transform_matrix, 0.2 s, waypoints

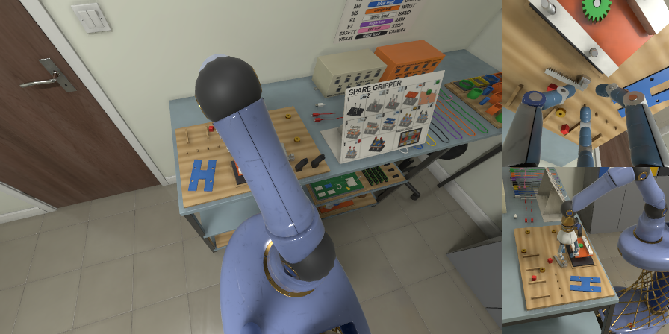R 530 66 94, 0 0 -100, -22 98 0, 37, tips 0 -26 147, 23 13 147, -23 13 147. Base. Head -15 57. Camera 7 133 728, 52 -14 -84, -27 -96 0
matrix: -0.976 -0.216 0.000 0.530 -0.216 0.976 0.004 0.066 0.000 0.004 -1.000 0.094; gripper: 0.037; thumb: 0.000 -0.026 0.147; index: 0.023 0.013 0.147; middle: -0.023 0.013 0.147
base: 0.000 0.000 0.000
head: -0.269 0.999

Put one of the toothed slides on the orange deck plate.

matrix: -0.976 -0.216 0.000 0.531 -0.216 0.976 0.003 0.068 0.000 0.003 -1.000 0.087; gripper: 0.030; thumb: 0.000 -0.022 0.147; index: 0.020 0.011 0.147; middle: -0.020 0.011 0.147
